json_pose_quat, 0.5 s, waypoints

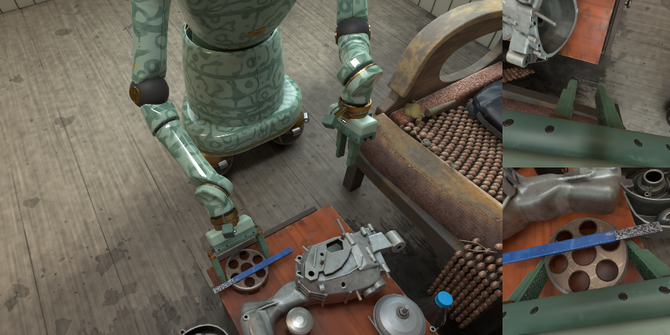R 650 -315 18, 70 -1 -71, 0 -100 1, 110. L 593 -1 196, 20 -13 -97, -98 -1 -20, 28. Camera 1001 -471 907, -55 29 -79, 49 87 -3
{"right": {"position": [0.650, -0.315, 0.018], "rotation": [0.005, 0.924, 0.001, 0.381], "gripper": 0.110}, "left": {"position": [0.593, -0.001, 0.196], "rotation": [0.027, -0.700, 0.704, -0.118], "gripper": 0.028}}

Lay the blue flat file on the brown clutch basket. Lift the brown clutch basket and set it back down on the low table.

{"right": {"position": [0.632, -0.316, 0.036], "rotation": [0.004, 0.924, 0.000, 0.382]}}
